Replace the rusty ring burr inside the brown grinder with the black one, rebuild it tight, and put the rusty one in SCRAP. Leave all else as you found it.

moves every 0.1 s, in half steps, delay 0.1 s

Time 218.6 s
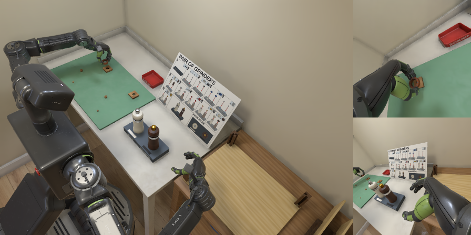C551 R518730386440561552566500575064t515507624i524586625m506586625r490541566l478539560e482713286 L412753559500600499440500420028t515475624i524432626m506431625r490458556l478458551e329706505

B505508500
hold
hold
hold
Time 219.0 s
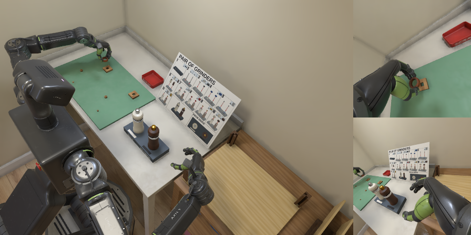C551 R518730387440561552566500575064t515507624i524586625m506586625r490541566l478539560e481713289 L412752560500600500440500420028t515475624i524432626m506431625r490458556l478458551e328706508

hold
hold
Lt500489497i499508498r500499500
hold
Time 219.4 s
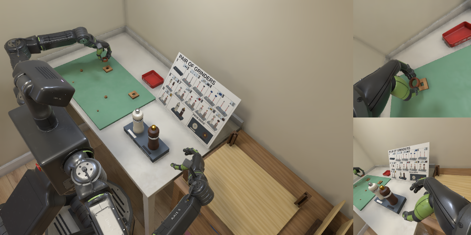C551 R518730387440561552566500575064t515507624i524586625m506586625r490541566l478539560e481713289 L412752560500600500440500420028t515475624i524432626m506431625r490458556l478458551e328706508

hold
L516498496500508500500
L535500494500516500500
L554502490500524500500
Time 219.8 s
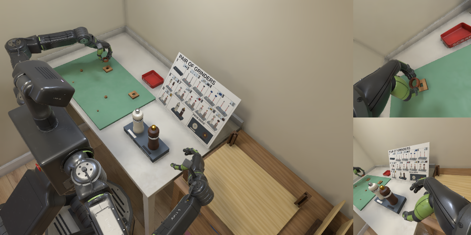C551 R518730387440561552566500575064t515507624i524586625m506586625r490541566l478539560e481713289 L416752559500600500435500424028t515475624i524433625m506431625r490457556l478458551e331705509

L565502487500530500500t502487497
L572502486500534500500
L575502486501534499500
L575502486501534499500
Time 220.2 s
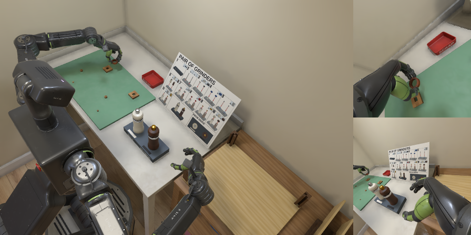C551 R518730387440561552566500575064t515507624i524586625m506586625r490541566l478539560e481713289 L431753556500600500419500441028t515475624i524433625m506432625r490457556l478458551e341702513

L575502486500534500500
L575502486500534500500e563488514
L574502484501534499500
L574502484501534499500
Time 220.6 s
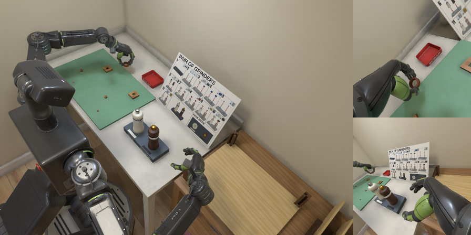C551 R518730387440561552566500575064t515507624i524586625m506586625r490541566l478539560e481713289 L447754553500600500407500464028t515475624i524433625m506432625r490457556l478458551e355700516

L577502484500536500500
L575502486500534500500
L574502484500534500500
L572502486501534499500
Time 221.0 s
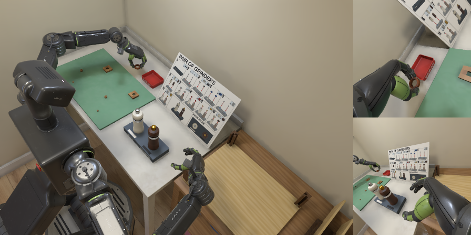C551 R518730387440561552566500575064t515507624i524586625m506586625r490541566l478539560e481713289 L463755550499600500401499489028t515475624i524433625m506432625r490457556l478458551e372703518

L572502486501534499500
L567510486500532500500
L557520487500528500500
L531528492501516499500
